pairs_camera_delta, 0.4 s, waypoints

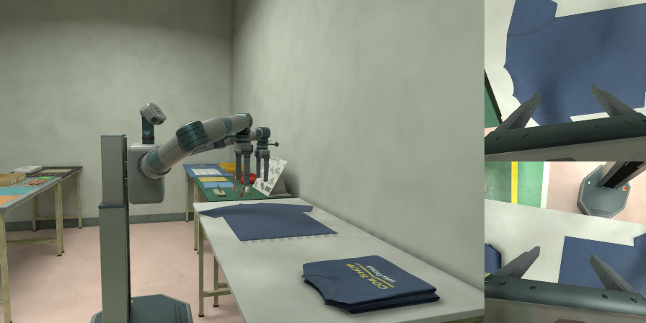R 0 82 1464, -1 99 11, -25 -11 96, 128. L 115 94 1915, -1 99 11, 25 11 -96, 128. Base. Camera 520, 1 -99 -11

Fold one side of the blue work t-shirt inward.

R: position x=+0 y=+1 z=+0 rotation rx=+0.1 ry=+1.5 rz=+0.2 grip=-3 | L: position x=-9 y=+1 z=+0 rotation rx=+0.1 ry=-0.5 rz=+0.0 grip=-4 | base forward=+0 left=+0 turn_left=+0.0
